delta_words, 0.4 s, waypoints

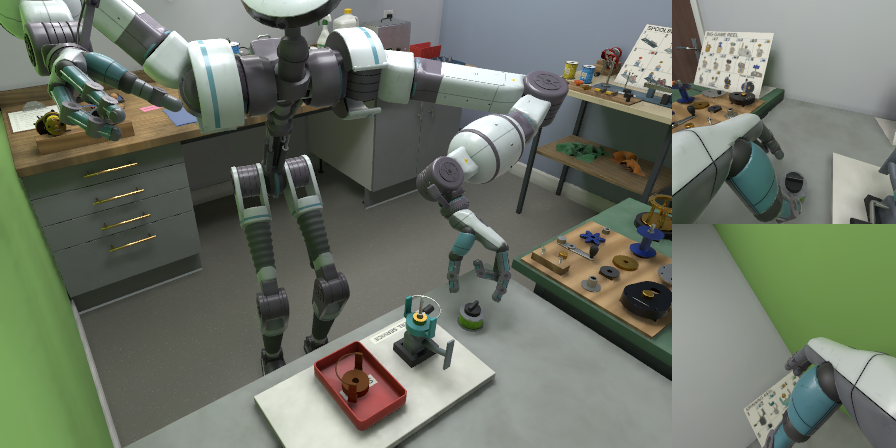R -262 217 623, 89 38 -26, -20 -19 -96, 119, tips 21 -14 152, 30 130 154, 6 130 155. L 294 660 768, -17 82 -54, -94 1 33, 43, tips 21 -15 154, 22 -101 155, 9 -54 93. Base. Camera 735, 0 54 84, 100 0 0

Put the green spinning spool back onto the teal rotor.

R right 0t500500500i500500500m500500500 L right 2 down 16 ccw 2 tipleft 1 close 1t500499500i500500500m500500499 B500500500
